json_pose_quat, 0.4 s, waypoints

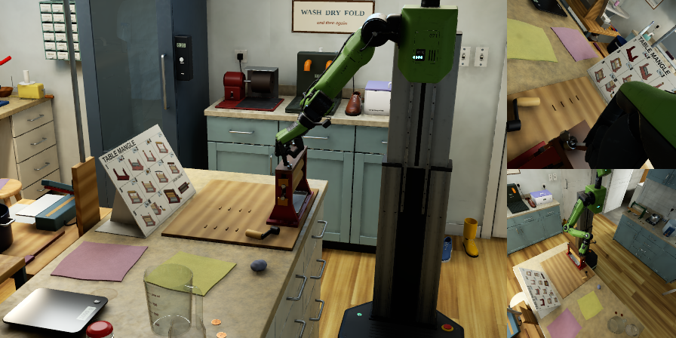R 386 -407 226, -9 -7 -99, 47 -88 2, 0, tips 21 44 80, 17 52 126, 6 44 75, -10 41 66. Base. Camera 2254 32 889, -90 -27 -34, -28 96 -1
{"arm": {"position": [0.386, -0.407, 0.226], "rotation": [0.022, 0.969, 0.240, -0.054], "gripper": 0.000, "thumb": [0.021, 0.044, 0.080], "index": [0.017, 0.052, 0.126], "middle": [0.006, 0.044, 0.075], "ring": [-0.010, 0.041, 0.066]}, "base": [0.000, 0.000, 0.000]}

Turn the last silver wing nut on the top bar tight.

{"arm": {"position": [0.382, -0.392, 0.226], "rotation": [0.017, 0.963, 0.264, -0.049], "thumb": [0.021, 0.044, 0.081], "index": [0.016, 0.049, 0.125], "ring": [-0.010, 0.040, 0.066]}}
